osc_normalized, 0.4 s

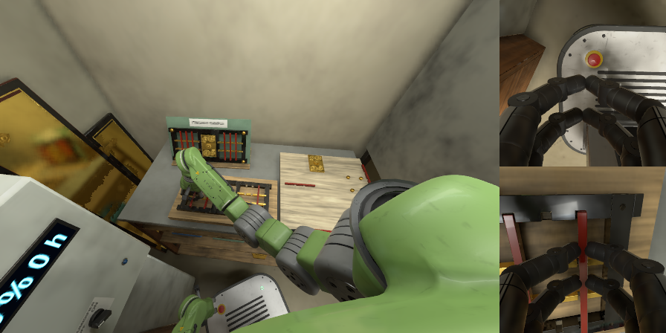R 558 61 820, 8 18 -98, 46 86 20, 1, tips 18 -8 146, 18 9 146, -18 9 146, -18 -8 146. L 159 157 492, 0 0 -100, 0 -100 0, 0, tips 18 9 146, 18 -4 146, -18 -6 146, -18 7 146. Base. Head -22 50. Camera 102 -28 1497, 59 -24 -77, -38 -92 0

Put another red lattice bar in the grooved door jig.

[0.009, -0.020, -0.017, -0.013, -0.023, 0.000, 1.00, 0.000, -0.005, 0.007, 0.000, 0.000, 0.000, 0.000, 0.000, 0.000, 0.000, 0.000, 0.000, 0.000, 0.000, 0.000, 0.000, 0.000, 0.000, 1.00, 0.000, 0.000, 0.000, 0.000, 0.000, 0.000, 0.000, 0.000, 0.000, 0.000, 0.000, 0.000, 0.000, 0.000, 0.000, 0.000, 0.000]
